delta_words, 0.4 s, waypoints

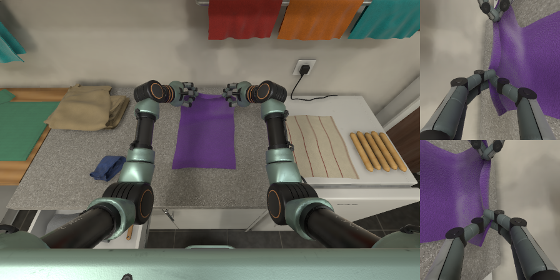R 70 539 585, -50 58 64, 0 -74 68, 0, tips 0 -8 146, 12 -3 145, -12 4 147. L -67 538 586, 51 58 64, 0 74 -67, 0, tips 0 8 144, 12 1 144, -12 -6 146. Base. Head 0 56. Camera 829, 0 83 55, 100 0 0

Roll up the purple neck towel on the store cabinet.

R down 27 away 27 tipaway 0t500517491i500491496m500485493 L down 27 away 27 tipaway 1 ccw 1 tipleft 1t500489495i500505497m500511495 B499500500 E500498
